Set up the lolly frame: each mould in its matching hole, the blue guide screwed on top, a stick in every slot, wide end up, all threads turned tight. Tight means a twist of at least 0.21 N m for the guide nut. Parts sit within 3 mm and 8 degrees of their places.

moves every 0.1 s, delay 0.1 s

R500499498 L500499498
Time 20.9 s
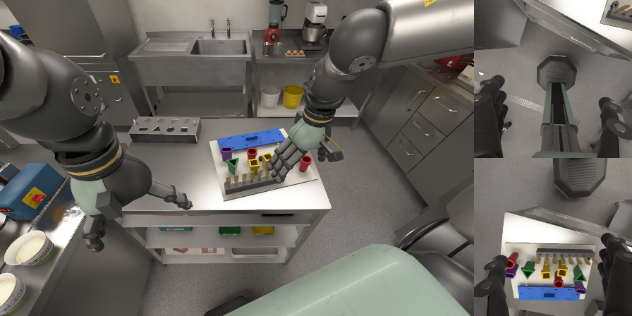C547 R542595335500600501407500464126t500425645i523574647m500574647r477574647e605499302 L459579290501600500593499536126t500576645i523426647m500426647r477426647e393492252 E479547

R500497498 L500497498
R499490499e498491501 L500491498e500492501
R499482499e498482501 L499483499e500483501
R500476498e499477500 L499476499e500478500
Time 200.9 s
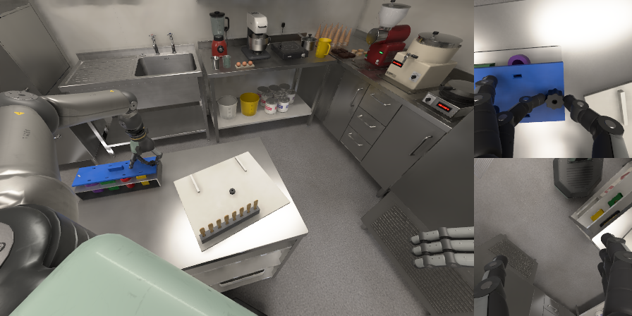C547 R604595273501600501410500543126t500425645i523574647m500574647r477574647e624499204 L402661395500600500600500510024t500523644i523418644m500482646r477415643e394555328 E525547

L500498498501472500500t500504500i500496498m500494500r500498499
L500499498501462500500t500502500i500492495m500496500r500492495
L500499498500457500500t500502500m500497500
L500499499500456501500t500500501i500483487m500502500r500485488
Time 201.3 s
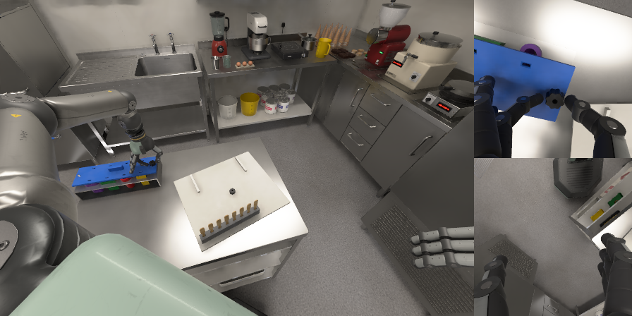C547 R604595273501600501410500543126t500425645i523574647m500574647r477574647e624499204 L402660394500600501588499548030t500526644i523414642m500478646r477412641e393556327 E525547

L501499499500457501500t500501500m500504500
L502498498500459500500
L501498498500474500500m500504500
L499499498500491500500t500499500m500501500
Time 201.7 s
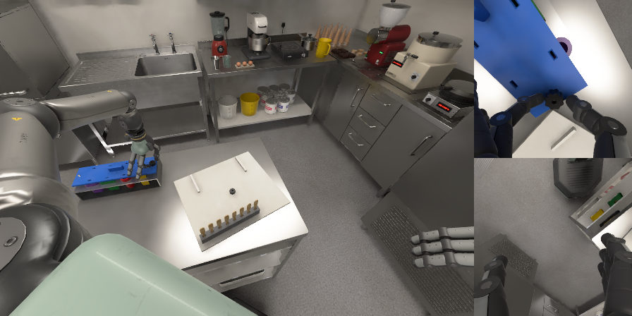C547 R604595273501600501410500543126t500425645i523574647m500574647r477574647e624499204 L402660394500600500536500593030t500528645i523399630m500480646r477401632e393558327 E525547

Lt500494499i500501501m500508498r500498498
L500499499t500487497i500505504m500518493r500501501
Lt500480493i500506505m500528486r500504503
Lt500480493i500506505m500528486r500506505
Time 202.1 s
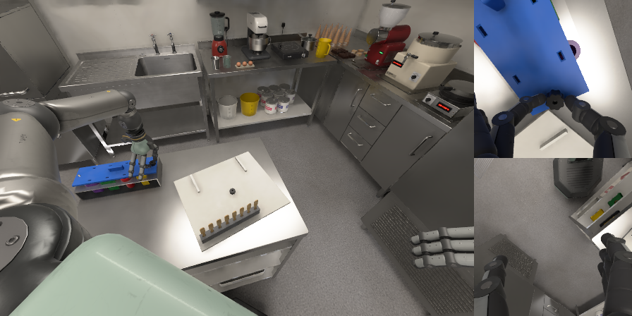C547 R604595273501600501410500543126t500425645i523574647m500574647r477574647e624499204 L402661394500600500533500594024t500525644i523399630m500483646r477401633e393558327 E525547

L501498499500505500500t500480492i500506505m500529485r500507505
L501498499500512500500t500484495i500507505m500525489r500507505e504495502
L501498498500517500500t500490497i500507505m500516494r500506504
L501498498501519500500t500488496i500507504m500519492r500506504
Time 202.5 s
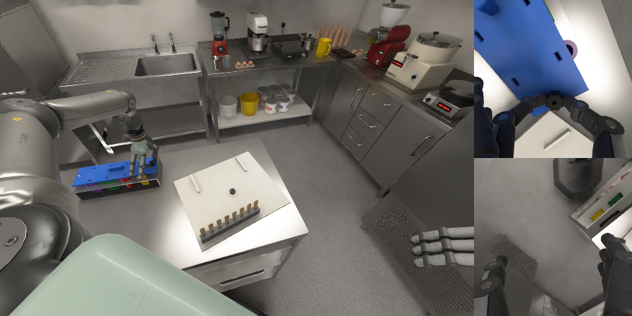C547 R604595273501600501410500543126t500425645i523574647m500574647r477574647e624499204 L402661394500600500544500590021t500523644i523408637m500484645r477409639e394557327 E525547

L501498498500519500500t500486495i500507504m500522490
L501498498500519500500t500488496i500507504m500519492r500504502
L501498499500514500500t500486495i500507504m500521490r500502501
Lt500484495i500507504m500524489
